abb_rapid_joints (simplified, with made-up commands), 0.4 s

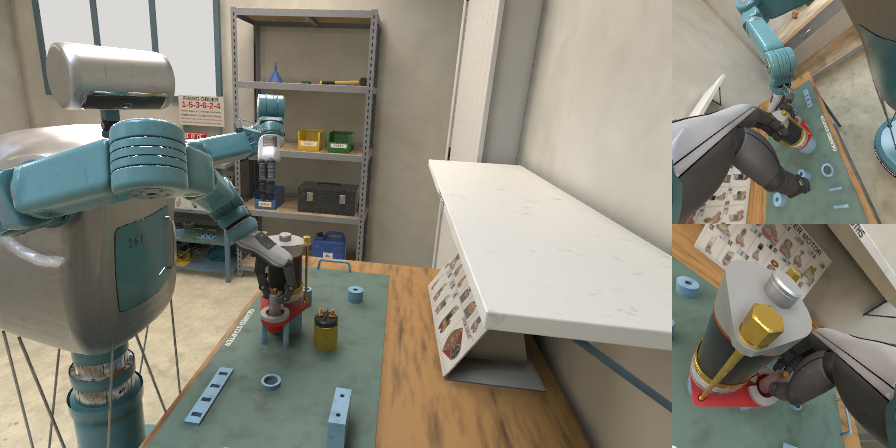R joints 121 17 -114 123 62 -81 121, 462 -50 924, 2 2 -100, 98 -18 2, 16, tips 15 31 124, 24 61 126, 6 62 125. L joints 106 65 -64 128 114 -76 -2, 375 172 1087, 0 0 -100, -33 94 0, 71, tips 16 -4 124, 24 -90 125, 7 -90 125. Torso joints 239. Base. Camera 689 -817 1327, -13 95 -30, 99 15 4
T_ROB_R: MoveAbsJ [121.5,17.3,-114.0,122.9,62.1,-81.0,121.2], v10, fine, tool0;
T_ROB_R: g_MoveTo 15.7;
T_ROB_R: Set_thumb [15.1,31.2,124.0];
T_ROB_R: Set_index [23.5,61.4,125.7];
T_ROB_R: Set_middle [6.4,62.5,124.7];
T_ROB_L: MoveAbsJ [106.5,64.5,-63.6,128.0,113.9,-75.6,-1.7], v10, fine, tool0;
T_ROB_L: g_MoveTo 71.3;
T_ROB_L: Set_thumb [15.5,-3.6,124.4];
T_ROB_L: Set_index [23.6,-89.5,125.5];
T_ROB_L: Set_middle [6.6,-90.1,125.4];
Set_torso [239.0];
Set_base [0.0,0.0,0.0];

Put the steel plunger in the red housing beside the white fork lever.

T_ROB_R: MoveAbsJ [119.0,16.7,-115.6,122.5,58.9,-80.7,122.6], v50, fine, tool0;
T_ROB_R: g_MoveTo 1.0;
T_ROB_R: Set_thumb [17.1,48.6,118.5];
T_ROB_R: Set_index [22.0,52.0,122.6];
T_ROB_R: Set_middle [6.1,55.3,121.7];
T_ROB_L: Set_thumb [15.4,-3.7,124.4];
T_ROB_L: Set_index [23.4,-89.1,125.5];
T_ROB_L: Set_middle [6.5,-90.9,125.5];
Set_base [0.0,-0.1,0.0];
